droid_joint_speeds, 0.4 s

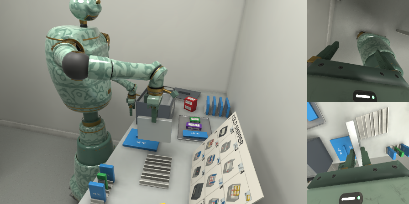R joints 103 61 -110 98 121 -95 72, 459 -358 1076, -1 -1 -100, -12 -99 1, 19. L joints -10 36 -29 107 51 -93 62, 237 267 763, -1 0 -100, 0 -100 0, 110. Torso joints 440. Base. Camera 501 -1064 1498, -6 90 -44, 100 8 2

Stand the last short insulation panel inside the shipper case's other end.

[0.20, -0.38, 0.00, 0.26, 0.19, -0.06, 0.66, 0.85, 0.00, 0.00, 0.00, 0.01, 0.00, 0.00, 0.00, 0.00, -0.001, 0.000, 0.000, 0.000]
